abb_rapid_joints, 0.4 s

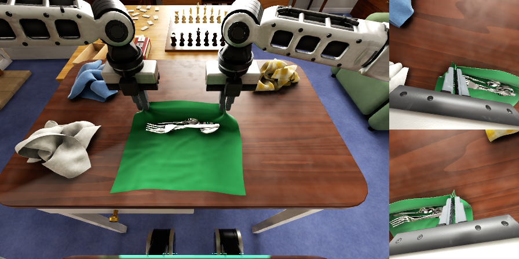R joints 82 28 -85 99 81 -91 70, 441 -81 854, 3 0 -100, 1 -100 0, 6. L joints 97 37 -105 103 92 -78 65, 443 138 854, 3 0 -100, 0 -100 0, 6. Torso joints 339. Base. Head 0 54. Camera 113 0 1202, 58 0 -81, 0 -100 0
T_ROB_R: MoveAbsJ [81.7,28.2,-85.2,99.1,81.0,-91.5,70.1], vmax, fine, tool0;
T_ROB_R: g_MoveTo 6.4;
T_ROB_L: MoveAbsJ [97.3,36.9,-105.0,102.7,91.9,-77.6,65.2], vmax, fine, tool0;
T_ROB_L: g_MoveTo 5.8;
Set_torso [338.9];
Set_base [0.0,0.0,0.0];
Set_head [0.0,54.4];

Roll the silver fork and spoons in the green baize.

T_ROB_R: MoveAbsJ [82.3,32.0,-86.8,114.2,70.1,-90.1,81.5], vmax, fine, tool0;
T_ROB_R: g_MoveTo 4.0;
T_ROB_L: MoveAbsJ [99.7,41.7,-106.5,118.2,78.2,-74.6,78.6], vmax, fine, tool0;
T_ROB_L: g_MoveTo 4.6;
Set_base [-0.1,0.0,0.0];
Set_head [0.1,54.5];
